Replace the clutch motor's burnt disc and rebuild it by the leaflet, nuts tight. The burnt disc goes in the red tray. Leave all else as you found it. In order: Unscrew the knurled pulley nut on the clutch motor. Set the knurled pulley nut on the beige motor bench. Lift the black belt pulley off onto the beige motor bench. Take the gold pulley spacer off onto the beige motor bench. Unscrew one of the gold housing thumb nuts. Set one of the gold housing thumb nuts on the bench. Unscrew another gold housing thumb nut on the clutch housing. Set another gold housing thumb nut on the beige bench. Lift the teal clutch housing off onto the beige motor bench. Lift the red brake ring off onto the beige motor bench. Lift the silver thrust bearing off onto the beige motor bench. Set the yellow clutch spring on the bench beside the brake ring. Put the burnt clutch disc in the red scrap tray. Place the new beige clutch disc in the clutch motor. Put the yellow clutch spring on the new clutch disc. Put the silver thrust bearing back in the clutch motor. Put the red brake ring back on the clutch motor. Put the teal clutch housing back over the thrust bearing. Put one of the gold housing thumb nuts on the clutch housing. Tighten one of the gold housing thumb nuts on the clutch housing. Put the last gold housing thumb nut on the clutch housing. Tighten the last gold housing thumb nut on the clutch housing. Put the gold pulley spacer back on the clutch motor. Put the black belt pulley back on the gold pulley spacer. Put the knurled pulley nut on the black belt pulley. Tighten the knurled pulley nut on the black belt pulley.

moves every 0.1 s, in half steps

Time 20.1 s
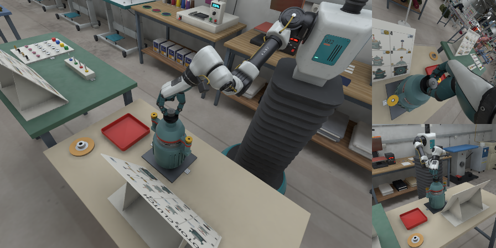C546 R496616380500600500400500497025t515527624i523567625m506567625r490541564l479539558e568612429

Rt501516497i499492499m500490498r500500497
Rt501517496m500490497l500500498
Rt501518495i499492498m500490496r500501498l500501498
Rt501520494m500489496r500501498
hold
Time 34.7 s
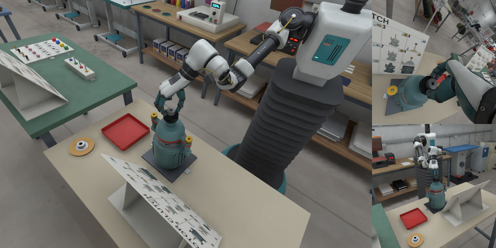C546 R496615380501600499403501475033t515523624i524572625m506572624r490540565l478539559e564613436

R506494501502570502500t500499500i500500501m500501500r500500501
Ri500502501m500503501r500500501l500500501
Rm500502501
hold
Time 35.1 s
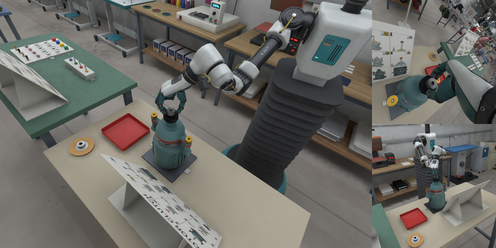C546 R496615380500600500400500497038t515520624i524573626m507573625r490540566l478539560e568612428

hold
Rt500512500i500489500m500488500
Rt500504499i500497499m500498499l501500499
Rt501512498i499493498m500495498r500500498l501500498
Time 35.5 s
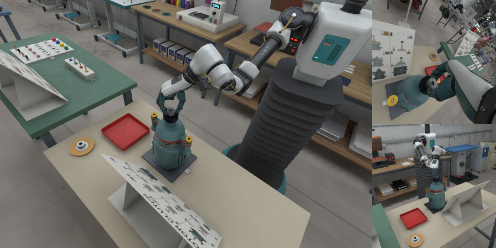C546 R496615380500600500400500497028t515525624i524568625m507568625r490540566l479539560e568611428

Rt500503499i500496499m500497499r500500499l501500500
Rt501511498i499492499m499492499r500500498l500500499
Rt502519495i499488498m499489498r500500497l500500497
Rt502523493i498488497m499489496l500500497
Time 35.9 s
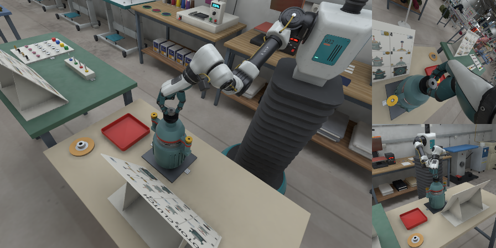C546 R496615380500600500400500497024t515527624i524565625m506565625r490540563l479539557e568611428

Rt502523493r500500497
R504498501t502523493r500500497l501501498
Ri499488496l501501498
Rr500500497l500501498
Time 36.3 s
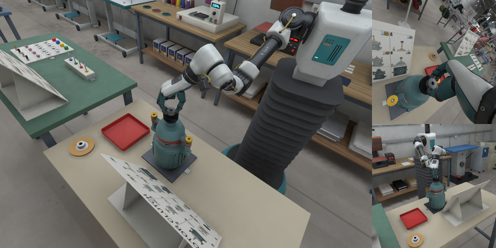C546 R496615380500600500400500497023t515527624i523565625m506565625r490540560l479540555e568611428

hold
Rr500501497l500500498
hold
R502498500
Rr499501499l500501499
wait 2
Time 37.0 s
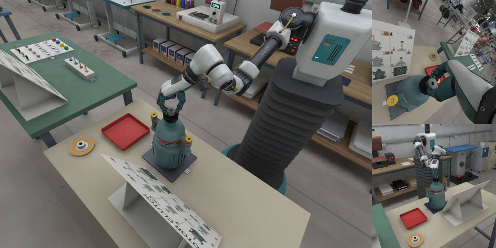C546 R496615380500600500400500497023t515527624i524565625m506565625r490542557l478541552e568611428

R504498501500462500500i498489497r500502499l500501499
R502498500500424500500
R504498503500396500500
R504498503500392500500
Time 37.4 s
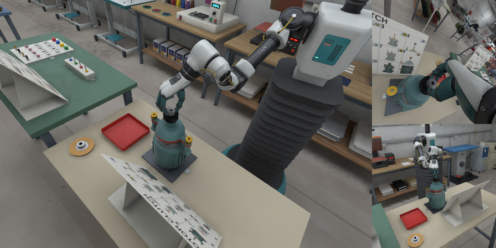C546 R496615380500600500408500460023t514527624i524565625m506565625r490543556l478542551e563613437

R504498501500390500500
R504498499500388500500
R504498499500390498500
R504498501498396498500
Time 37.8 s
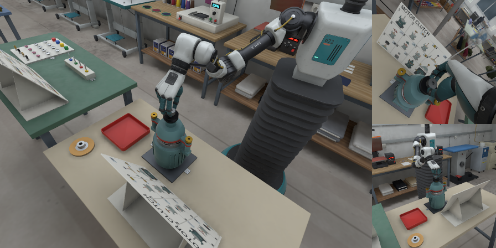C546 R496615380499600501455501411023t514527624i524565625m506565625r490543556l478542551e553608450

R504498501498428500500
hold
R504498501498492500500
hold
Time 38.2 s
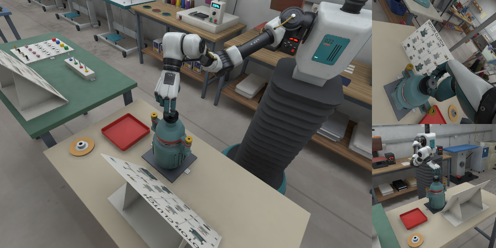C546 R496615380499600500485500401023t514527624i524565625m506565625r490543556l478542551e550603452

hold
hold
R502494500
R504490501
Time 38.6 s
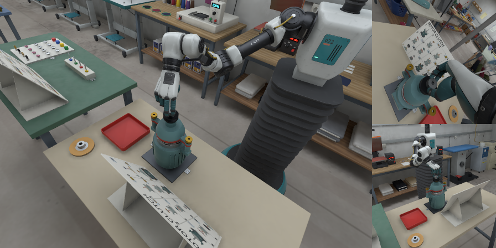C546 R496615380500600499486499401023t514527624i524565625m506565625r490543556l478542551e550603452

hold
hold
hold
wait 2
R502494500
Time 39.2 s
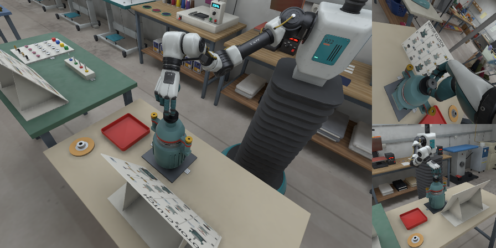C546 R496614380500600499486500401023t514527624i524565625m506565625r490543556l478542551e550603452

R502490500
R504470501
R506450501
R514436502
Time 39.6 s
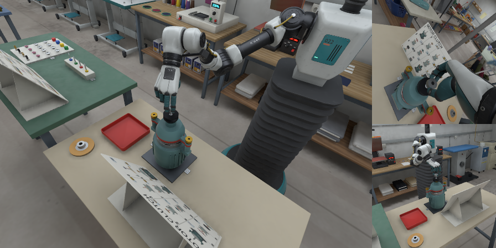C546 R497609380500600499486499401023t514527624i524565625m506565625r490543556l478542551e549601451

R523442506
R543476511502502500500t502523493m500490496
R558516517
R575560524500504500500
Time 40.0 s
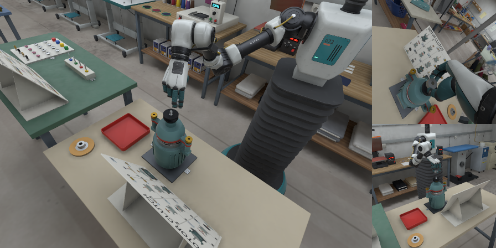C546 R503606382500600500485500401023t514527624i524565625m506565625r490543556l478542551e549602454

R584586529
R586604534500504498500
R582608533500504498500
R574614530
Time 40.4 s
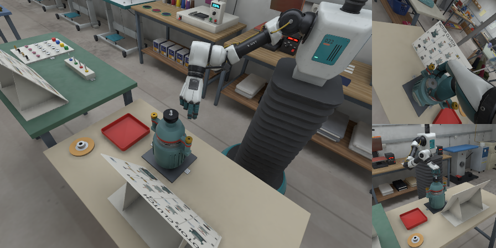C546 R519626388500600500482500402023t514527624i524565625m506565625r490543556l478542551e554611474

R569620527500504500500
R557624523
R547630522500504500500
R538632518
